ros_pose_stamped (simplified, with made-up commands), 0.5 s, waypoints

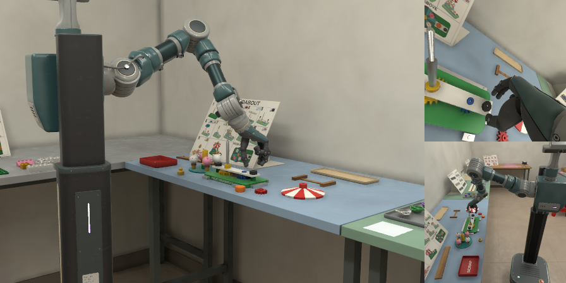R -29 -603 83, 1 -1 -100, 4 -100 1, 43, tips 15 18 124, 24 76 126, 6 76 125, -10 40 66, -21 39 60. Base. Camera -1556 307 424, 89 -44 -15, -44 -90 0
pose: {position: {x: -0.0294, y: -0.6033, z: 0.0827}, orientation: {x: 1.000, y: 0.022, z: 0.004, w: 0.003}}
gripper: {position: 0.0429}
thumb: {thumb_x: 0.0150, thumb_y: 0.0181, thumb_z: 0.1240}
index: {index_x: 0.0236, index_y: 0.0762, index_z: 0.1255}
middle: {middle_x: 0.0063, middle_y: 0.0757, middle_z: 0.1254}
ring: {ring_x: -0.0098, ring_y: 0.0400, ring_z: 0.0662}
little: {little_x: -0.0214, little_y: 0.0394, little_z: 0.0597}
base: {forward: 0.0000, left: 0.0000, turn_left: 0.000}

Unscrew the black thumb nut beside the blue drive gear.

pose: {position: {x: -0.0286, y: -0.6042, z: 0.0683}, orientation: {x: 1.000, y: 0.023, z: 0.001, w: 0.003}}
gripper: {position: 0.0321}
thumb: {thumb_x: 0.0150, thumb_y: 0.0231, thumb_z: 0.1250}
index: {index_x: 0.0236, index_y: 0.0711, index_z: 0.1255}
middle: {middle_x: 0.0063, middle_y: 0.0707, middle_z: 0.1254}
ring: {ring_x: -0.0100, ring_y: 0.0408, ring_z: 0.0654}
little: {little_x: -0.0212, little_y: 0.0389, little_z: 0.0600}
base: {forward: 0.0000, left: 0.0001, turn_left: 0.000}
